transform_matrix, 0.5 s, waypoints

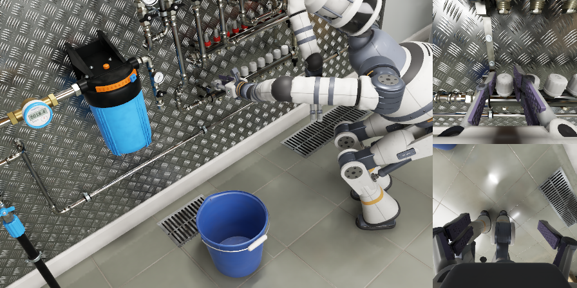R 262 -96 486, -6 0 -100, 0 -100 0, 120. L 655 -183 592, 70 -69 -17, -70 -71 0, 34. Camera 392 1298 1498, 16 -75 -64, -99 -11 -12
right matrix: 0.998 0.000 -0.061 0.262 0.000 -1.000 -0.004 -0.096 -0.061 0.004 -0.998 0.486; gripper: 0.120
left matrix: 0.123 -0.699 0.704 0.655 -0.122 -0.715 -0.689 -0.183 0.985 -0.002 -0.173 0.592; gripper: 0.034

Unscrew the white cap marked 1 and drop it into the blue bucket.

right matrix: 0.998 0.000 -0.061 0.261 0.000 -1.000 -0.004 -0.096 -0.061 0.004 -0.998 0.486
left matrix: 0.121 -0.705 0.698 0.666 -0.124 -0.709 -0.695 -0.191 0.985 -0.002 -0.173 0.592; gripper: 0.033
